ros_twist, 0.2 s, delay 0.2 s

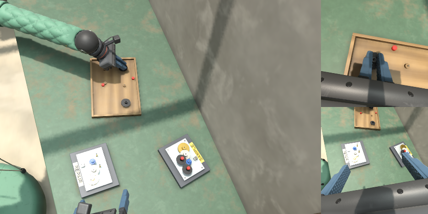R 501 -382 322, 49 56 -67, 87 -30 39, 110. L 830 126 39, 61 -30 -73, -44 -90 0, 10. Camera 461 -499 1143, 34 31 -89, 85 -50 15

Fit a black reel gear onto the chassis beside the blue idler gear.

right_twist: {linear: {x: 0.000, y: 0.000, z: 0.000}, angular: {x: 0.00, y: 0.00, z: 0.00}}
right_gripper: {position: 0.110}
left_twist: {linear: {x: -0.080, y: -0.088, z: 0.156}, angular: {x: 0.00, y: 0.00, z: -0.20}}
left_gripper: {position: 0.000}
